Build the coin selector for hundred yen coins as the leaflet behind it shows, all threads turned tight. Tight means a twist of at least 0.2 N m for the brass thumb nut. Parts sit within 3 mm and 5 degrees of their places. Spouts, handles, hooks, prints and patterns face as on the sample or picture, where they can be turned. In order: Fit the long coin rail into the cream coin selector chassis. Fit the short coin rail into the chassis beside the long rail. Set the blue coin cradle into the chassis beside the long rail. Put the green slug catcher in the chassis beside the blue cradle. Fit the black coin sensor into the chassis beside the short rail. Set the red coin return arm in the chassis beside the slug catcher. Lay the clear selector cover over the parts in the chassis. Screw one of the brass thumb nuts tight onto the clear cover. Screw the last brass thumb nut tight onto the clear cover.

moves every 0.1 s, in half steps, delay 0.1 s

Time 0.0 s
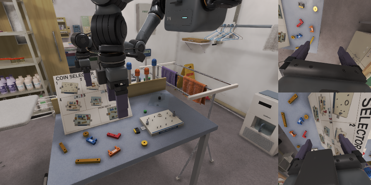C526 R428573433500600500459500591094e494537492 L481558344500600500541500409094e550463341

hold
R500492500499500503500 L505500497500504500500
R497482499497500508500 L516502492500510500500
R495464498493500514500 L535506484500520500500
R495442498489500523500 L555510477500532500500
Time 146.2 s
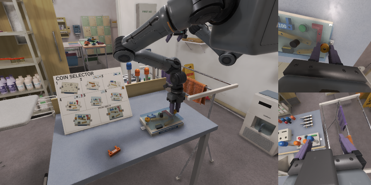C526 R564534544473572564592500539094e642552481 L550624432500600501598500520029e482526419

L500498500500618500500e505474531
L500498500500618500500
L499498498498616501500
L499498498499618503500
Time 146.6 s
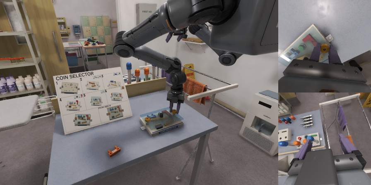C526 R564534544473572564592500539094e642552481 L550624432500600501587500450030e482522424

L497498499500616500500
L497498499500610500500
L498498501501572502500
L500498500501530502500
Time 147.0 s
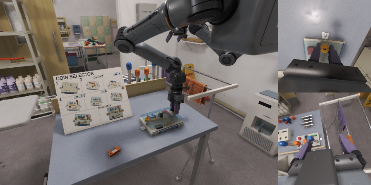C526 R564534544473572564592500539094e642552481 L550624432500600500523500403029e483518428

hold
hold
L500498500500508500500
hold
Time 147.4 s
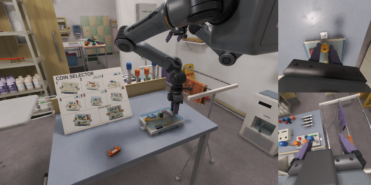C526 R564534544473572564592500539094e642552481 L550624432500600500513500401028e484518429

L500498500500506500511
hold
hold
hold
L500496500
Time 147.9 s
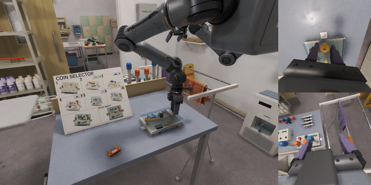C526 R564534544473572564592500539094e642552481 L550624432500600500512500401039e484518429

L500488500
L501470502500500500540e499478512
L501452502500500500540
L500440500500500500540
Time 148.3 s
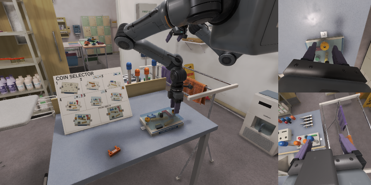C526 R564534544473572564592500539094e642552481 L550617432500600500511500401068e483513431

L499436498
L500446500
L500464500
L500482500
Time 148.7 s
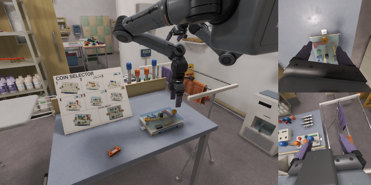C526 R564534544473572564592500539094e642552481 L550606432500600501511501401079e482507432

L500494500
hold
hold
hold
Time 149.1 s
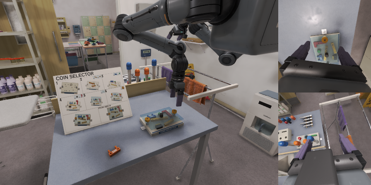C526 R564534544473572564592500539094e642552481 L550605432500600500511500401093e482506433

hold
hold
hold
hold
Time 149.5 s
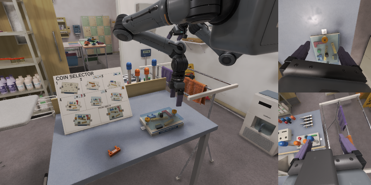C526 R564534544473572564592500539094e642552481 L550605432500600500511500401093e482506433

hold
hold
hold
hold
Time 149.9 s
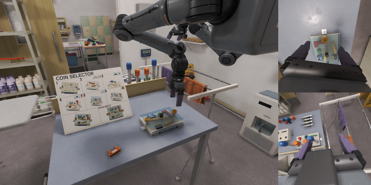C526 R564534544473572564592500539094e642552481 L550605432500600500511500401093e482506433

done
